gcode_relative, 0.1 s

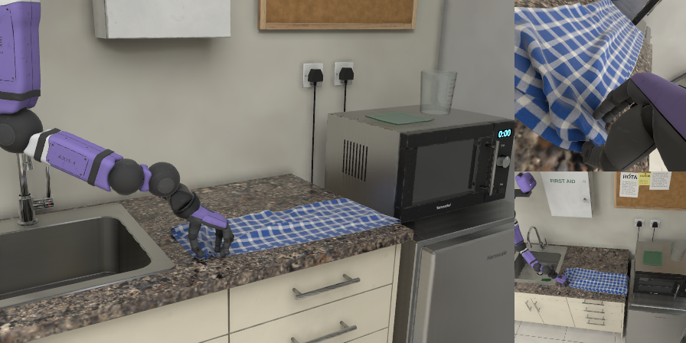R 344 -113 915, 2 1 -100, 100 1 2, 35, tips 15 23 121, 21 69 123, 4 76 122, -12 68 119, -27 71 108. Base. Camera -139 -1164 1451, 48 83 -28, 86 -50 1

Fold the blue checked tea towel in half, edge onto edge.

G91 G1 X0.0 Y0.0 Z0.0 A0.0 B0.0 C0.0 S35.1
M100 (middle) 0.0 -1.2 0.2
M100 (ring) 0.0 -1.6 0.0
M100 (little) 0.0 -0.9 -0.1
